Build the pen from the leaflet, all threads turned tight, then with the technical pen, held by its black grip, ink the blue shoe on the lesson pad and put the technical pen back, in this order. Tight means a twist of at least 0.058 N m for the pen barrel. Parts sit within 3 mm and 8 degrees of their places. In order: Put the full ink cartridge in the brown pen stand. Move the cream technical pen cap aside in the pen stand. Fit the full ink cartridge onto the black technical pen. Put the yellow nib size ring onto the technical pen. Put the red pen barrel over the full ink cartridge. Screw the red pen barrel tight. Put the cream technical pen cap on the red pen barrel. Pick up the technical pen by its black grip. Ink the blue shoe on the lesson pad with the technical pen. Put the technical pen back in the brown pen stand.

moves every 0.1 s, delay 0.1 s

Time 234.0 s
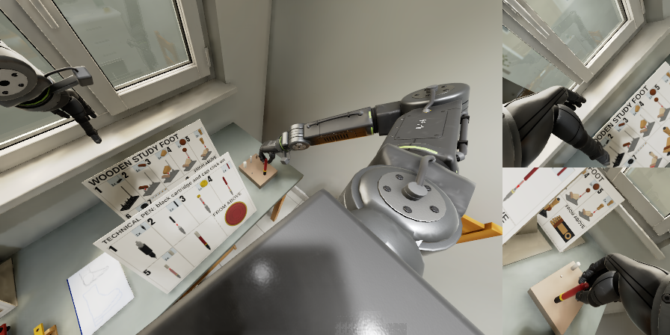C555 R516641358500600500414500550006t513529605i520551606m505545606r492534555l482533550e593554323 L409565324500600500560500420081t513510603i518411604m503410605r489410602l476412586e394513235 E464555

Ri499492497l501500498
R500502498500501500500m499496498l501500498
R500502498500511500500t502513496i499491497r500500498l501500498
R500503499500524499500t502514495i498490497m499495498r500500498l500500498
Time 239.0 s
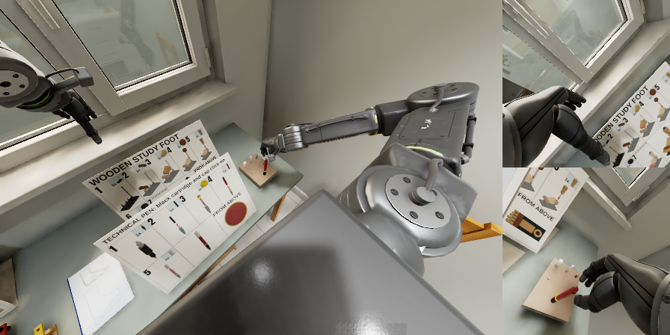C555 R516633358501600499434501575022t512522605i520556605m505557606r492534556l482533550e595553321 L409565324500600500560500420081t513510603i518411604m503410605r489410602l476412586e394513235 E464555

R498506501501471501500
R498513501
R498519500501495501500
R499520498
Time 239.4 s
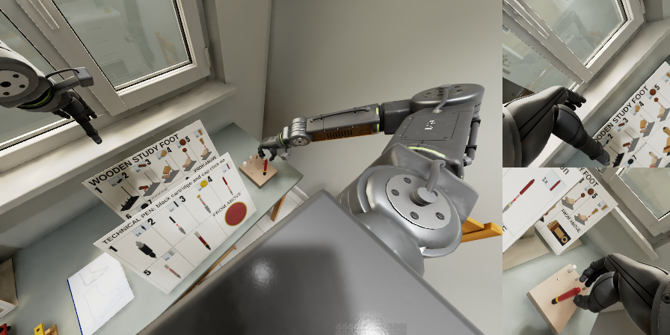C555 R516636358500600500414500551022t512522605i520556605m505557606r492534556l482533550e594553322 L409565324500600500560500420081t513510603i518411604m503410605r489410602l476412586e394513235 E464555

R499514498
hold
R500501499500500500500
hold
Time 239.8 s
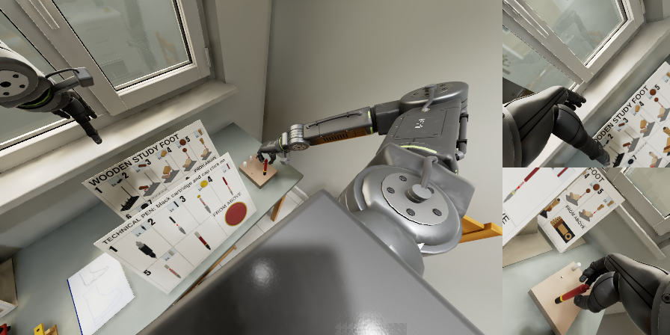C555 R515641358500600500413500550022t512522605i520556605m505557606r492534556l482533550e592554324 L409565324500600500560500420081t513510603i518411604m503410605r489410602l476412586e394513235 E464555

hold
hold
R500499498
hold
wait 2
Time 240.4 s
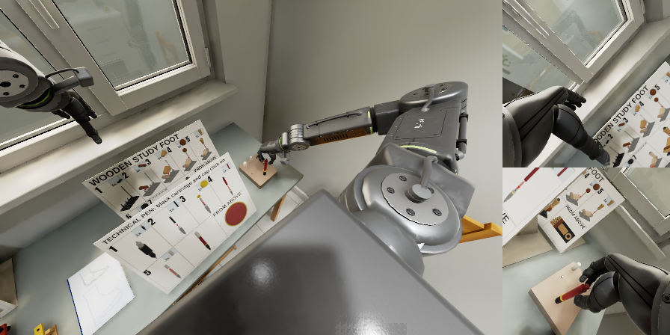C555 R516641358500600500414500550022t512522605i520556605m505557606r492534556l482533550e592554324 L409565324500600500560500420081t513510603i518411604m503410605r489410602l476412586e394513235 E464555

R500499499t500504500i500497500m500496500
Rt500506500i500495500m500494500
Ri500494500m500494500
Rt500505500i500494500m500494500
Rt500505500i500494500m500494500
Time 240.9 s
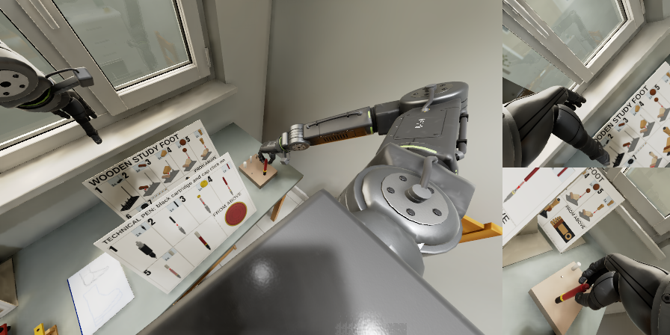C555 R516641358500600500414500550011t513527605i520551606m505551606r492534556l482533550e593554324 L409565324500600500560500420081t513510603i518411604m503410605r489410602l476412586e394513235 E464555

Rt500503500m500494500
Rt500502499i499498499m500495499
Rt501510497i499495498m500497498r500500499
R500500499t502517494i498493497m499495496r500500497l500500498
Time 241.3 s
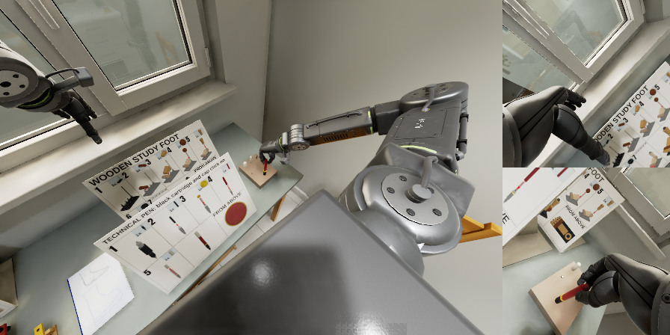C555 R516641358500600500414500550007t512528605i520548606m505546606r492534556l482533550e593554324 L409565324500600500560500420081t513510603i518411604m503410605r489410602l476412586e394513235 E464555

R500501499l501500498
R500502499i498492497m500494497l501500498
R500503498500502499500t502514495i498491497r500500498l501500498
R500503498500513499500t502515494i498490496m500494497r500500498
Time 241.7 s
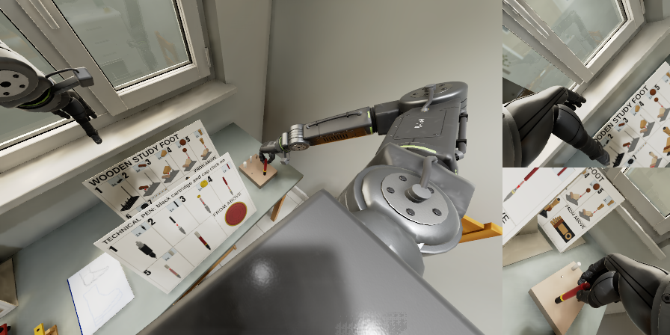C555 R516641358500600500414500550004t512530604i520549606m505545605r492534553l483533548e592554324 L409565324500600500560500420081t513510603i518411604m503410605r489410602l476412586e394513235 E464555

R500503498500528499500t502517493i498489496m499493497r500500498l500500498
R501503499500546500500t502519493i498488496r500500498l500500498
R500503500501557500500t503519493i497489496r500500498
R500503500501557501500r500500498l500501498
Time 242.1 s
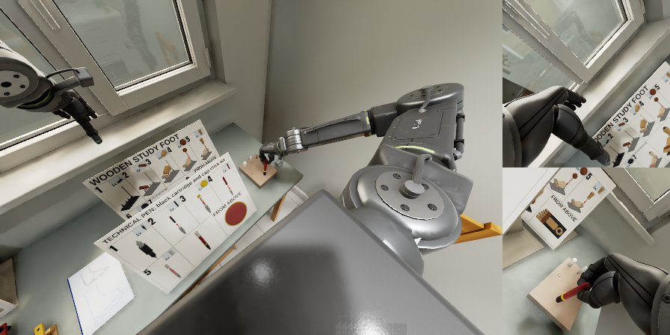C555 R516642358501600499436501577002t510531604i521547605m505545605r492533550l482533545e590556326 L409565325500600500560500420081t513510603i518411604m503410605r489410602l476412586e394513235 E464555

R500503500502549500500t506518493r500501498
R500503500501531500500
Rt510518493m500492495l500501499
R501503499500505499500
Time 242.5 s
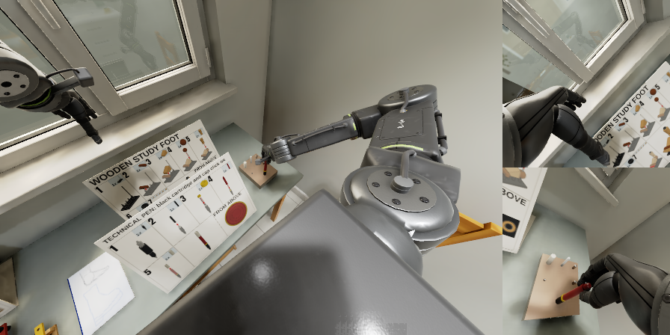C555 R516642358500600500483500599002t507532603i520546605m505546605r492534548l482534544e585559330 L409565325500600500560500420081t513510603i518411604m503410605r489410602l476412586e395513235 E464555

Rt511518493m500491495r500501499
hold
hold
R501503499500517500500
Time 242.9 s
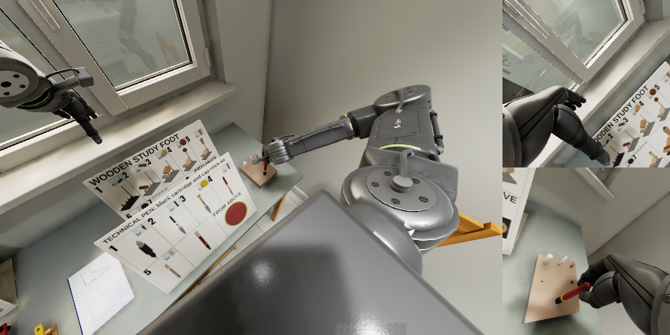C555 R516642358500600500485500599002t508532604i520547605m505547605r492535547l482535543e584559330 L409565325500600500560500420081t513510603i518411604m503410605r489410602l476412586e394513235 E464555

R501503499500531500500t511518493m499490495r499501499
R500503498500530500500
R500503498
Rt512518493i497490496
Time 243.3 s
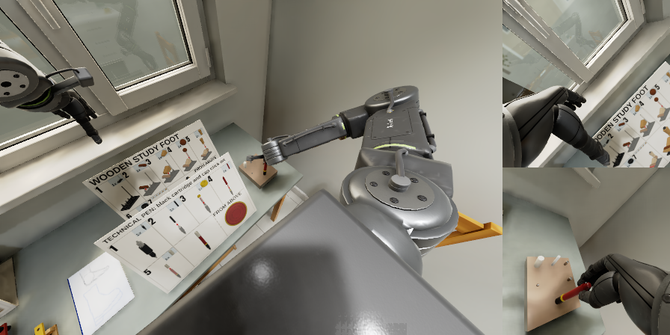C555 R516642358500600501513499599003t509532604i520547605m505547605r491536547l482535543e579562333 L409565325500600500560500420081t513510603i518411604m503410605r489410602l476412586e394513235 E464555

hold
hold
hold
Rt513519493i498489496
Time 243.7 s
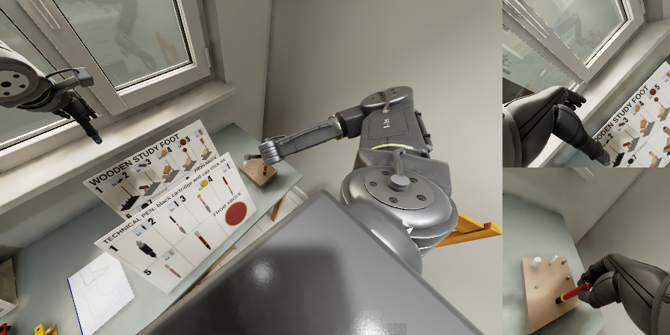C555 R516642358500600501515499599003t509531604i520547605m505546605r491536547l482535543e579562333 L409565324500600500560500420081t513510603i518411604m503410605r489410602l476412586e394513235 E464555

hold
hold
Ri496488495m500493497
hold
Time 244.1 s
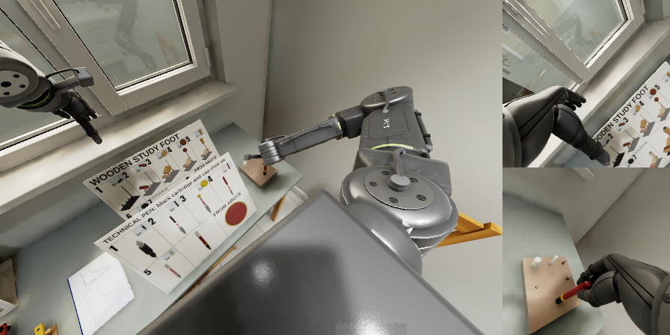C555 R516642358500600501515499599001t511533604i522548606m505543604r491536547l482535543e579562333 L409565325500600500560500420081t513510603i518411604m503410605r489410602l476412586e394513235 E464555

R501504499499504500500
R501504499499513500500e485498509
R500505499499521500500e472486518
R501504500500518500500e471485517
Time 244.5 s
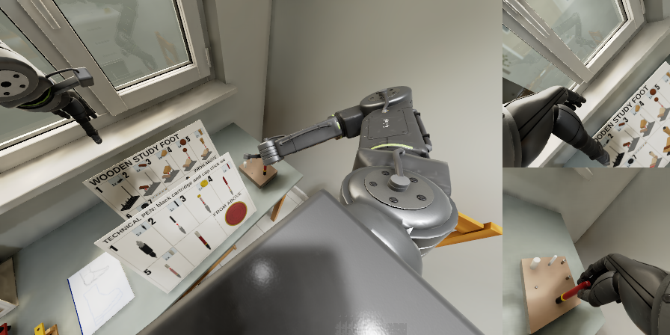C555 R516642358500600500522500597001t511533604i521549606m505543604r491536547l482535543e575560336 L409565325500600500560500420081t513510603i518411604m503410605r489410602l476412586e394513235 E464555

Ri496486494m500496498e481488511
hold
hold
hold
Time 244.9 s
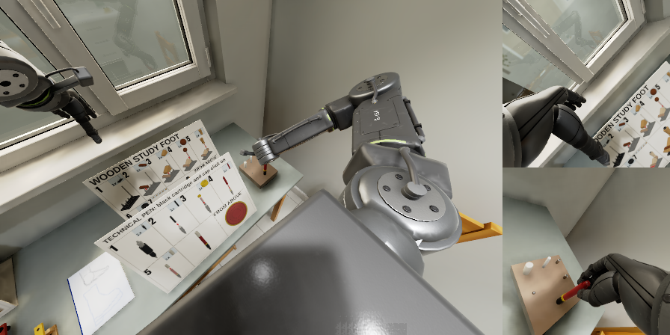C555 R516642358499600501534500594001t512533604i521549606m505543604r491536547l482535543e572557338 L409565325500600500560500420081t513510603i518411604m503410605r489410602l476412586e395513235 E464555

hold
hold
R501504499500502499500
R501505498499504499500e490500504
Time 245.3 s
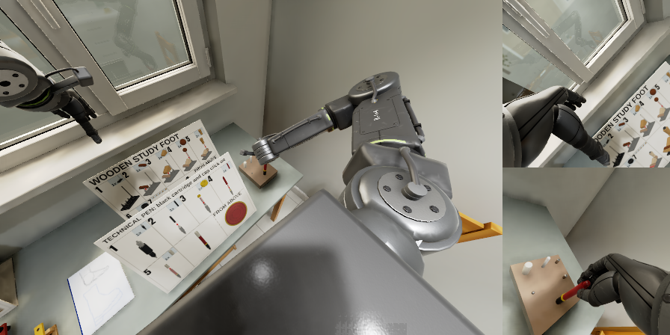C555 R516642358500600501534500594001t512533604i521549606m505543604r491536547l482535543e571557338 L409565325500600500560500420081t513510603i518411604m503410605r489410602l476412586e394513235 E464555

R501506498499512500500e475488511
R501506498499521500500e463481515
R502506500500532500500t510517492i496484493m500497499e452477517
R502505500500536499500e452481514 Le501499501
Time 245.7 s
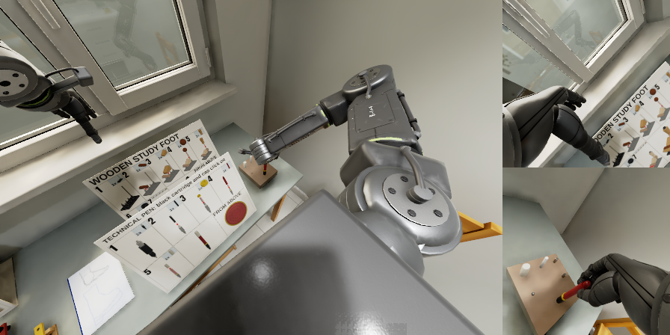C555 R515642358499600500549500587001t512533604i521549606m505543604r491536547l482535543e562551342 L409565325500600500560500420081t513510603i518411604m503410605r489410602l476412586e394513236 E464555

R502505501500528499500e464487509
Re480496504
Rm499500500
hold
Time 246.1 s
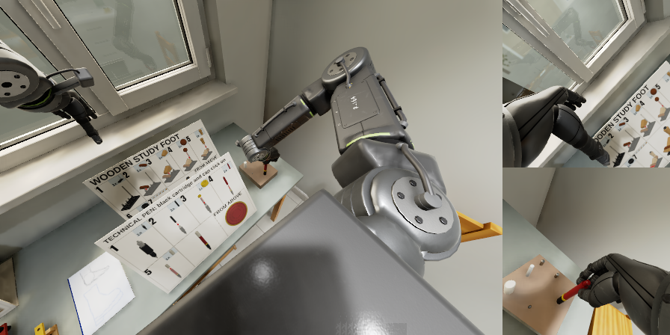C555 R516642358500600501572499570000t511534603i523548605m505541603r491536547l482535543e554548344 L409565324500600500560500420081t513510603i518411604m503410605r489410602l476412586e395513235 E464555

hold
Rt511514494m500496497
hold
hold
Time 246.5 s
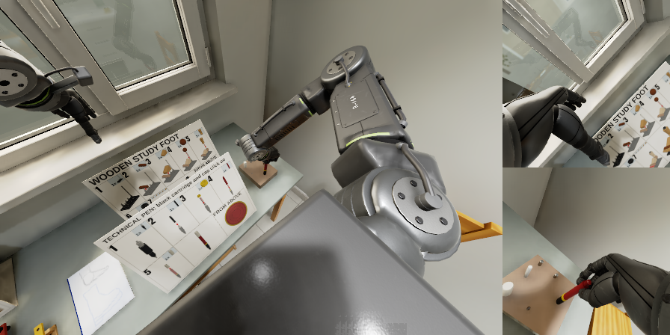C555 R516642358500600501572499570000t511534603i523548605m504539602r491536547l482535543e554547344 L409565324500600500560500420081t513510603i518411604m503410605r489410602l476412586e395513235 E464555

R501504498
Rt508511496i495488495m500499499
R501503498t503504499i498496499m500499500
R501501499t500499500i500501500m500501500
R501500499t500499500i500501500
R501499499t501498500i500501500m500503500
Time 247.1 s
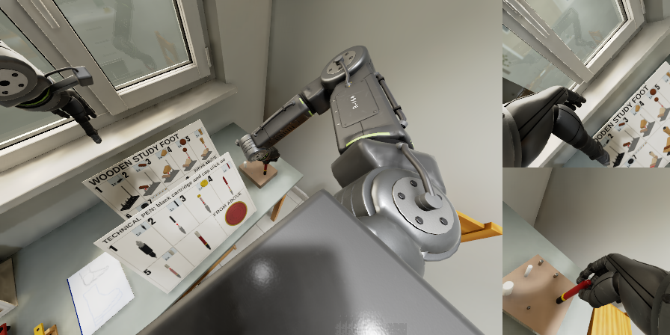C555 R516642358500600501572499570000t510533603i524550606m505540602r491536547l482535543e554547344 L409565324500600500560500420081t513510603i518411604m503410605r489410602l476412586e395513235 E464555

Rt501497500i500502499m500503500
Rt501493500i500505499m500510501r500499501l500500501
Rt501491501i498508499m500517503r500498503l501498502
Rt501492501i496507500m501519503r500499505l500499504
